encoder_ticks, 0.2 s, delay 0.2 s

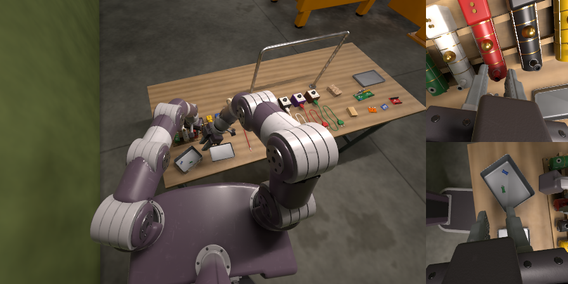R joints -10 22 78 51 50 43 -134, 400 -10 196, -12 51 -85, 98 22 -1, 28. L joints -17 91 -1 54 0 33 0, 563 33 69, 6 -2 -100, -29 -96 0, 28. Torso joints 900. Camera 8 -8 957, 47 -6 -88, -12 -99 0
1933,2298,2940,2624,2618,2537,523,28,1851,3081,2031,2657,2045,2425,2053,28,900

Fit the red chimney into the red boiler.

1933,2298,2940,2625,2618,2537,522,28,1851,2974,2057,2760,2045,2403,2054,28,900
